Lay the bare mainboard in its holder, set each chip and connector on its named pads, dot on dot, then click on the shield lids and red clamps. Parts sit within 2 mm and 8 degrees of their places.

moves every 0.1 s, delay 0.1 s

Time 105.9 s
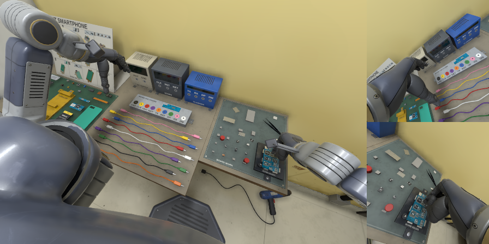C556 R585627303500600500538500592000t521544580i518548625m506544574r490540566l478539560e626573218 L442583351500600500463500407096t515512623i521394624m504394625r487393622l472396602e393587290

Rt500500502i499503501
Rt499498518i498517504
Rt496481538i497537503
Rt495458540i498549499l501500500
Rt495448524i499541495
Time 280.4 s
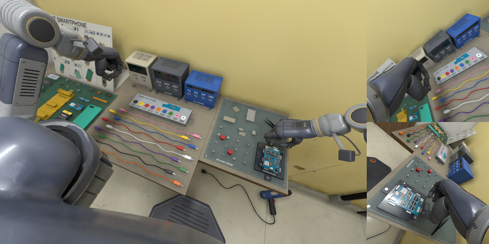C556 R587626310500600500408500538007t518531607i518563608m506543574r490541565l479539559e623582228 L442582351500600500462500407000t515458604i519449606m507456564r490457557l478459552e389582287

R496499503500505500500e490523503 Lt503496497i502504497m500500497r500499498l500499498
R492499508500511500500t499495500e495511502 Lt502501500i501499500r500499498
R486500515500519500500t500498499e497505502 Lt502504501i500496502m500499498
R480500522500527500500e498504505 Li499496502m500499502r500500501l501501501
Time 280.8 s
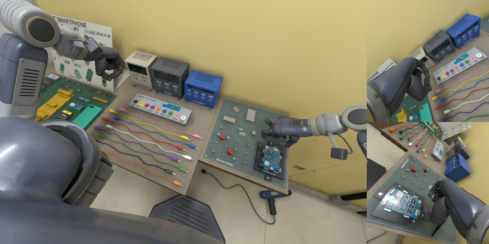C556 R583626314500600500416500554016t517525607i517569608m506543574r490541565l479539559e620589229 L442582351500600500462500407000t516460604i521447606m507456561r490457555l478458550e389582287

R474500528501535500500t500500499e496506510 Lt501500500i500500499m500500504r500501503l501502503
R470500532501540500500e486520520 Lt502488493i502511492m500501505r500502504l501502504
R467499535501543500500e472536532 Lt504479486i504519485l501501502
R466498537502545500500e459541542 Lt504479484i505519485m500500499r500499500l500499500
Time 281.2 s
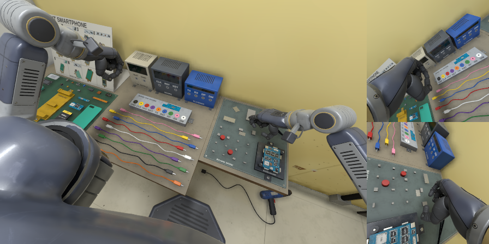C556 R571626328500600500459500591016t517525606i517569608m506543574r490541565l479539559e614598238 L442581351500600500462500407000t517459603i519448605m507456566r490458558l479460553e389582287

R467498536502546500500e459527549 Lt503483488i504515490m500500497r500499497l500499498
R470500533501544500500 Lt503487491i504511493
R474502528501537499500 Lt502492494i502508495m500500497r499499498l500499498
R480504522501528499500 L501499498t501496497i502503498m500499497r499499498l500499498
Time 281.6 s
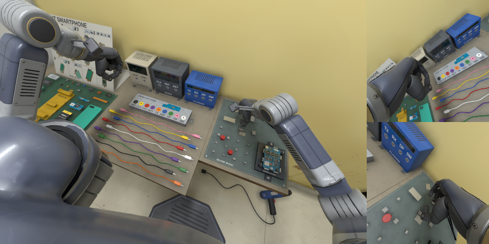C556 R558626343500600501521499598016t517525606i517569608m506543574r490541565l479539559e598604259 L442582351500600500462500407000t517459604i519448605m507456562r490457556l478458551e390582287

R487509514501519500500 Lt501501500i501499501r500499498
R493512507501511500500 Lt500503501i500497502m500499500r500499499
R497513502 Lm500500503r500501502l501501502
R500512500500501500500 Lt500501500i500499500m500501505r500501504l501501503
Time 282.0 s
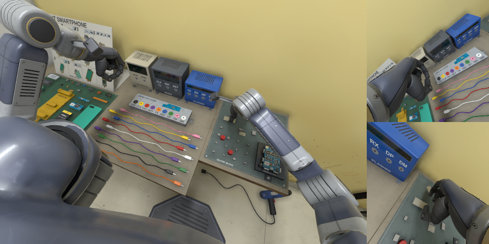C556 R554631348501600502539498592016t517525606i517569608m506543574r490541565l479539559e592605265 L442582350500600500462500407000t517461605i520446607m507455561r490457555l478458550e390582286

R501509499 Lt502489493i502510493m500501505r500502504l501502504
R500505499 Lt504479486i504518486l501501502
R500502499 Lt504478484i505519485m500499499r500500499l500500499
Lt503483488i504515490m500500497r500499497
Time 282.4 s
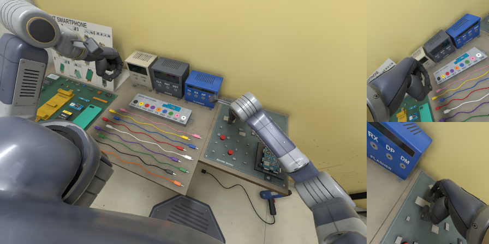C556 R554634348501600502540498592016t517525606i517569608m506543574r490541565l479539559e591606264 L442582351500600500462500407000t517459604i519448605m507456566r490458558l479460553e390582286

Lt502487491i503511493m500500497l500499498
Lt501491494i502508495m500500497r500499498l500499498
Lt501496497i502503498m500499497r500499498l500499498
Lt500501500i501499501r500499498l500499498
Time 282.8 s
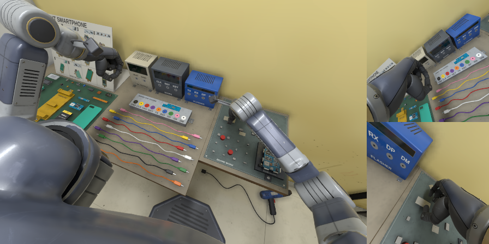C556 R554634348501600502540498592016t517525606i517569608m506543574r490541565l479539559e591606264 L442582351500600500462500407000t517459604i520448605m507455561r490457555l478458550e390582287

R501499498 Lt500503501i500497502m500499500l500499499
Lm500500503r500500502l501501502
R501499499 Lt500501500i500499500m500501505r500501504l501502504
Lt502489493i502510493m500501505r500502505l501502504
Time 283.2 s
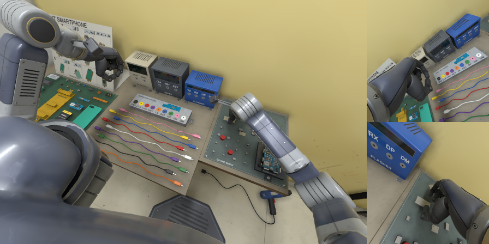C556 R554634348501600502540498592016t517525606i517569608m506543574r490541565l479539559e592606264 L442582351500600500462500407000t517461605i520446607m507455563r490457556l478459551e390582287

Lt503479485i504519485r500501502
Lt504479484i505519485m500500499r499499499l500499499
R501504499e502499500 Lt503483488i504514490m500500497r499499497l500499498
R501511499 Lt502487491i503511493
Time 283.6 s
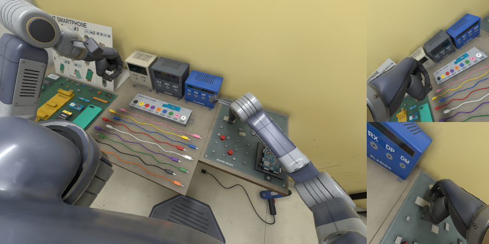C556 R554635348501600502540498592016t517525606i517569608m506543574r490541565l479539559e592606264 L442582351500600500462500407000t518459604i519448605m507456565r490457557l478459552e390582287

R501513499 L501499499t501492495i502507496m500500497r500499498l500499498
R501511498 Lt500496497i501503499m500499497r500499498l500499498
R500507498 Lt500501500i501498501r500499498
R500505499 Lt500503501i501497502m500499500
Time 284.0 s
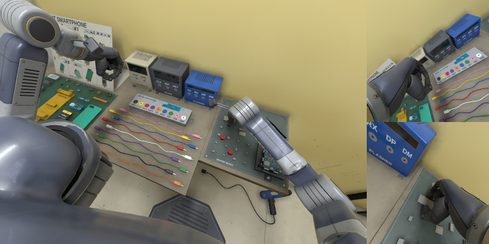C556 R554639348501600502540498592016t517525606i517569608m506543574r490541565l479539559e591608262 L442582351500600500462500407000t518459604i520448606m507455561r490457555l478458550e390582287

Li500497502m500500503r500501502l501501502
R501500499 Lt501496497i501504497m499501505r500502504l501502504
Lt503484489i503514489
Lt504477482i504521482r500500501l501500501
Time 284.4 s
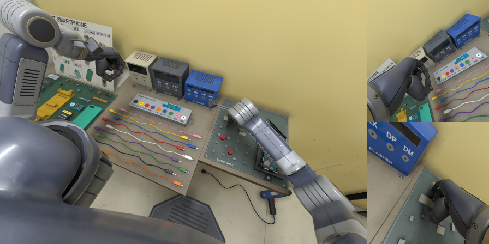C556 R554640348501600502540498592016t517525606i517569608m506543574r490541565l479539559e591608262 L442582351500600500462500407000t518458603i520448605m506456565r490458558l478460553e390582287

Rt500502500i500498499 Lt503482487i503517487m500499497r500499498l500499498
Rt500505500i500495500 Lt503486491i504513491m500500497
Lt502490494i503509494m500500497r500499498l500499498
Ri500495500 Lt501495497i502505497m500499497r500499498l500499498
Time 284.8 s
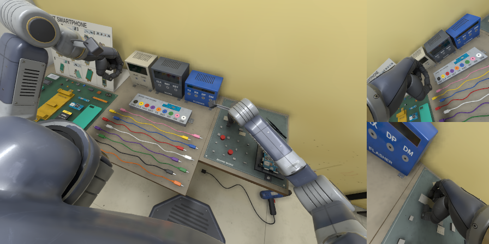C556 R554640348501600502540498592010t517529606i517565608m506543574r490541565l479539559e591608262 L442582351500600500462500407000t517458603i519448606m506455563r490457556l478458551e390582287

Ri501495500 Lt500500499i501501499m500499497r500499498
Rt500497500i500499499 Lt500504502i500497502r500499498l500499498
Rt500500499i500497498m500500499r500500499l500500499 Lt500504501m500500502r500500501l500500501
Ri500498498m500500497r500500497l501500498 Lt500502501i499498501m500501505r500501503l501501503
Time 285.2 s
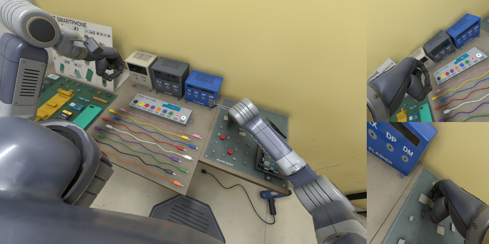C556 R554640348501600502540498592010t517528606i518563607m506543574r490541565l479539559e591608262 L442582351500600500462500407000t517461604i520446607m506454560r490456554l478457549e390582287

Rt501503499i501497499l501500497 Lt502489493i502510493m500501506r500502504l501502504
R500498499m500500497r500500497 Lt503479486i504519485
R500495499t500502499m500500497r500500497l500500498 Lt504478484i506519484m501500500r499500500l501500500
R503490495i500496499m500500497l500501498 Lt503484489i504515489m500500497r500499497l500499498
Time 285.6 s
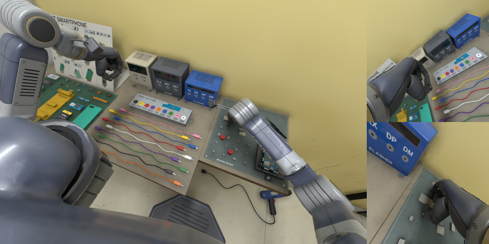C556 R554639348501600502540498592009t518529606i518563608m506543570r491540562l479539556e591608262 L442582351500600500462500407000t518458603i519448605m506456566r490458558l478459553e390582287

R507486489m500500497r499501498 Lt502488492i503511492
R515486480 Lt501493495i502508495m500500497l500499498
R523490469m500501498l500501499e515506472 Lt501497498i502503498m500499497r500499498l500499498
R531495459e517510458 Lt500502501i501499501r499499498
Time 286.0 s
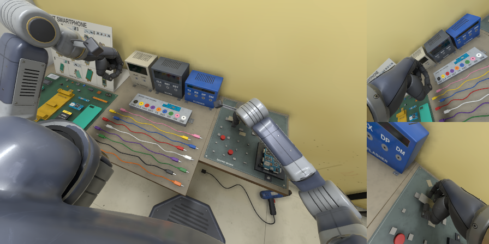C556 R560634339501600502540498592009t518530606i518563608m506543567r490541560l479540554e596609255 L442582351500600500462500407000t518458603i519448606m507455561r490457555l478458550e390582287

R536498452500499500500e513515446 Lt499504502i500497502m500499500r499499499
R538499449e508515440 Lt499504501m500501503r500501502l501501502
R538499448e502512437 Lt501495497i501505497m500501505r500502504l501502504
R535500453e496508441 Lt503484490i503515489m500501505r500501504
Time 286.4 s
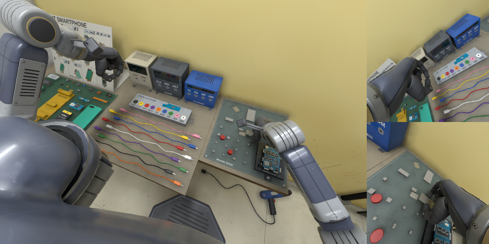C556 R576633318501600503539497592009t518530606i518563608m506544566r490541560l478541554e599615229 L442582351500600500462500407000t517461604i520446607m506456563r490458556l478459551e390582287

R530501459e494504449 Lt504476483i504521482m500500502r500500502
R522502469 Lt503481487i503517487m500499498r500499498l500499498
R515503481 Lt503485490i503513490m500500497
R508503490 Lt503490493i503510493m500500497
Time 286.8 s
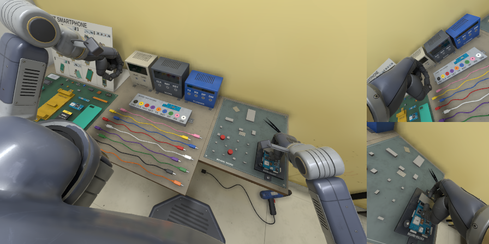C556 R587634305501600503539497592009t518530606i518563608m506544566r490541560l478541554e596617211 L442581351500600500462500407000t517458604i519448606m507455564r490457556l478458551e390582287

Lt502495496i502506496m500499497r500499498l500499498
Lt501499499i501501499m500499497r500499498
Lt500504501i500497501r500499498l500499498
Li498496502m500500502r500500501l501500501
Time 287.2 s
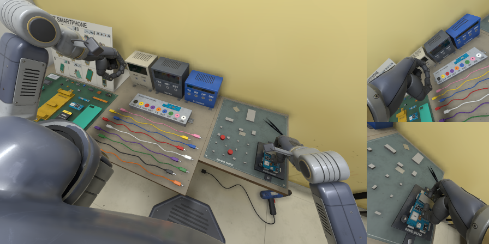C556 R587634304501600502539498592009t518530606i518563608m506544566r490541560l478541554e596617210 L442582351500600500462500407000t517459603i521447606m507454560r490456554l478457549e390582287

Lm500501504r500501503l501501503
Lt501494497i501506497m500501506r500502505l501502505
R500501498502496498500t499501500i501496498r500501499 Lt503483490i503516489m500501504
R500501498505492496500 Lt504476483i504522482m500500501r500500501l500500501
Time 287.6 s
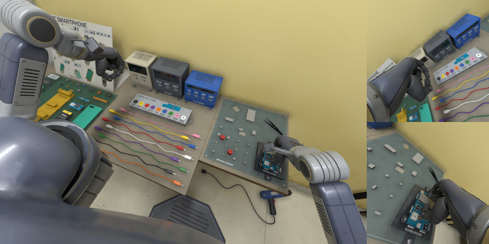C556 R587635304502600503537496593009t518530606i518563608m506544566r490542559l478541554e596616208 L442582351500600500462500407000t517459603i521448605m507456566r490458559l478459553e390582287

R500501498505493496500 Lt503481487i503517487m500500497r500499497l500499498
Lt504485490i504513490r500499497
Lt503490493i503510493m500500497l500499498
Lt502494496i502506496m500499497r499499498l500499498
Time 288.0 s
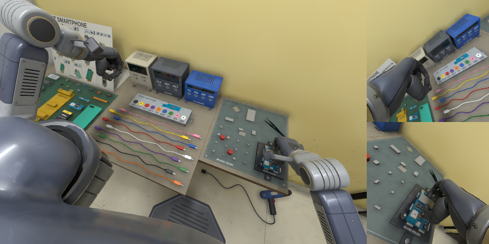C556 R587635304505600508531491595009t518529607i518563608m506544566r490542559l478541554e595616205 L442581351500600500462500407000t517458604i519448606m507456563r490457556l478458551e390582287

Lt501499499i501501499r499499498
Lt501504501i500497501m500499498r500499498l500499498
Rt499501499 Lt500504501m500500502r500500501l501501501
Ri500498499 Lt500503501i499498501m500501504r500501503l501502503
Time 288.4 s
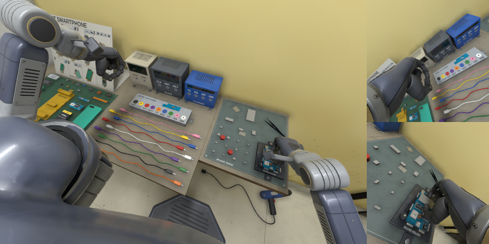C556 R587635304505600508531491595009t517529607i518563608m506544566r490542559l478541554e595616204 L442582351500600500462500407000t518461604i520446606m507454561r490456555l478457550e390582287

Rt500499500i500501500 Lt501494497i501506497m500501506r500502504l501502504
Rt500498500i500502500 Lt503483490i503515490m500501504r500501503
Rt500496501i500503500 Lt504476483i504521483m500500501r500500501l501500501
Rt500497500i499504500m500500502r500500502l500500501 Lt503481487i503517487m500500497r500499498l500499498
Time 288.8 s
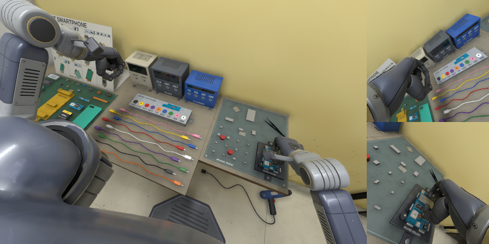C556 R587635304505600508531491595012t517527607i518565608m506544566r490542559l478541554e595616204 L442582351500600500462500407000t517458603i519448606m507456566r490458559l478459553e390582287

Rm500499505r500499504l500500502 Lt503485490i504514490
Rm500500506r500499504 Lt502490493i503510493m500500497r500499498
Rm500500505r500498503l500500502 Lt502494496i502506496m500499497r500499498l500499498
R500498499m500500503r500499503 Lt501499499i501501499r500499498
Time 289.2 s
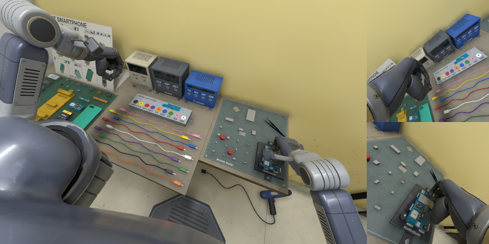C556 R587635304505600508531491595015t517526607i517568608m506544572r490541563l478541556e595616204 L442582351500600500462500407000t517458604i520448606m507455562r490457556l478458551e390582287

R500496499m500500502r500500502l500500502 Lt500504501i500497501m500499498r500499498l500499498
R501495499499500501500r500500502 Lm500500501r499500500l501501501
R501493500 Li499498501m500501504r500501503l501501503
R500494500499500502500 Lt501494497i501506497m500501506r500502504l501502504
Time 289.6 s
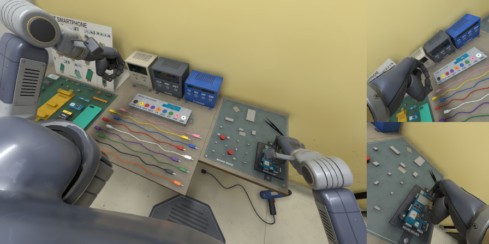C556 R588633304504600506531493595015t517526607i517568608m506544574r490540566l478541558e596616206 L442582351500600500462500407000t517461605i520445607m507455562r490457556l478458551e390582287

R500495500499500502500l501499501 Lt503483490i503515490
R500497499499500502500 Lt504476483i504521483m500500501l500500501
R500499499 Lt504481487i504517487m500500497r500499498l500499498
Rl500499501 Lt504485490i504514490
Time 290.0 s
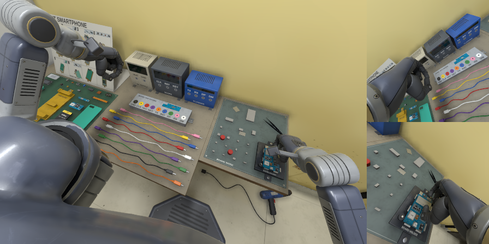C556 R587632304501600505531495595015t517526607i517568608m506544574r490540566l479540559e597615208 L442582351500600500462500407000t517458604i519448606m507455565r490458558l478459553e390582287

Lt503490493i503510493m500500497r500499498
Lt502494496i502506496m500499497r500499498l500499498
R498499500 Lt501499499i501501499r500499498
R495499501500502499500 Lt500504501i500497501m500499498r499499498l500499498
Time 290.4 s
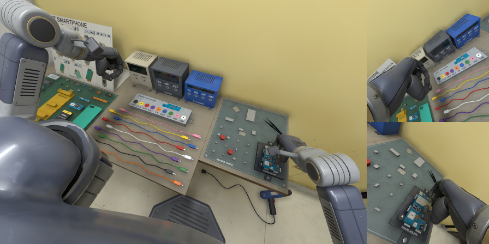C556 R587632304502600505531495595015t517526607i517568608m506544574r490540566l478539559e597615208 L442582351500600500462500407000t518458604i522448606m507455561r490456555l478458550e390582287

R492500502501504499500 Lm500500501r499500500l501500501
R489502502501505500500 Li499498501m500501504r500501503l501501503
R489503502501504500500 Lt501494497i501506497m500501506r500502504l501502504
R492505502501503500500 Lt503483490i503515490
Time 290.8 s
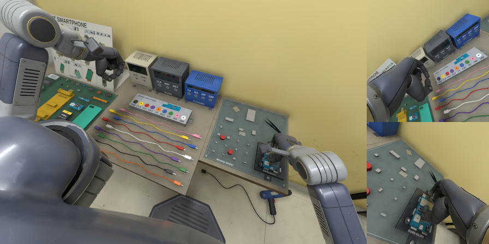C556 R583632306503600506537493593015t517526607i517568608m506544574r490540566l478539560e595618211 L442582351500600500462500407000t517460604i520447606m507455564r490457557l478459552e390582287

R496505501 Lt504477483i504521483m500500501l500500501
R498503499 Lt504481487i504517487m500500497r500499497l500499498
R500502499 Lt504485490i504514490r500499497
Lt503490493i503510493m500500497
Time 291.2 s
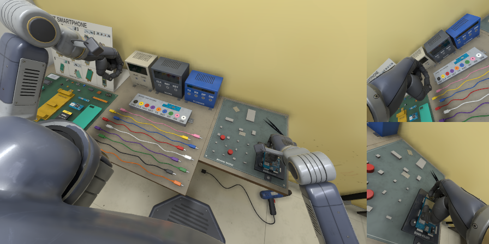C556 R582634306503600507538493592015t517526607i517568608m506544574r490540566l478539560e594619211 L442582351500600500462500407000t517458604i519448606m507455564r490457556l478458552e390582287

Lt502494496i502505496m500499497r500499498l500499498
Lt501499499i501501499r500499498
Lt500504501i500497501m500499498r500499498l500499498
R500500498 Lm500500501r500500501l501501501
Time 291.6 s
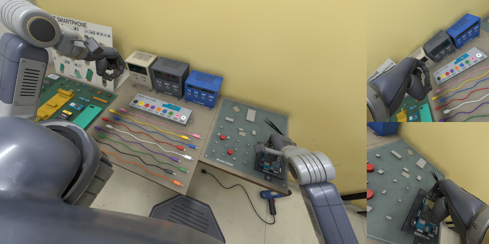C556 R582634306503600507538493592015t517526607i517568608m506544574r490540566l478539560e594619211 L442582351500600500462500407000t517459604i521447606m507454561r490456554l478457549e390582287

R500502498 Lt500503501i499498501m500501504r500501503l501502503
R500502499 Lt501494497i501505497m500502506r500502505l501502504
Lt503483490i503515490
R500501499 Lt505476483i505521483m500500501r500500501
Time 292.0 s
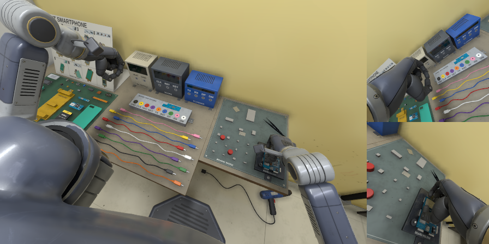C556 R582635306503600507538493592015t517526607i517568608m506544574r490540566l478539560e593619210 L442582351500600500462500407000t517458603i520448605m507456566r490458559l478459553e390582287

Lt504481487i504517487m500500497r500499497l500499498
Lt504485490i504514490r500499497
R501499499 Lt503490493i503510493m500500497
Lt502494496i502506496m500499497r500499498l500499498
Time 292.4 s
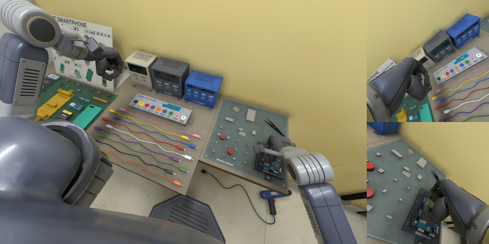C556 R582635306503600507538493592015t517526607i517568608m506544574r490540566l478539560e593619210 L442582351500600500462500407000t517458604i519448606m507456563r490457556l478459551e390582287

Lt501499499i501501499r500499498
R500500500 Lt500504501i500497501m500499498r500499498l500499498
Li498497502m500500501r500500501l501500501
R501499500 Lm500500504r500501503l501501503
